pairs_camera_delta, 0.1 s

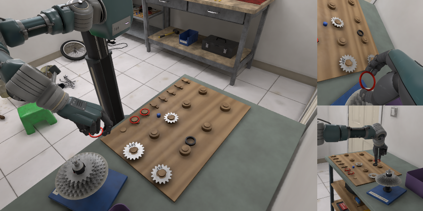R -190 77 623, 4 76 65, 100 -8 3, 37, tips 15 20 124, 24 73 125, 6 72 125, -10 43 56, -22 42 51. Base. Camera 653, -4 -74 -67

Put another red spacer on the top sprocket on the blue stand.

position x=-24 y=+28 z=-38 rotation rx=-0.3 ry=+1.3 rz=+1.5 grip=-15 thumb thumb_x=+0 thumb_y=+9 thumb_z=-1 index index_x=+0 index_y=-4 index_z=+0 middle middle_x=+0 middle_y=-4 middle_z=-1 ring ring_x=+0 ring_y=+0 ring_z=+0 little little_x=+1 little_y=-1 little_z=+1 | base forward=+0 left=+0 turn_left=+0.0
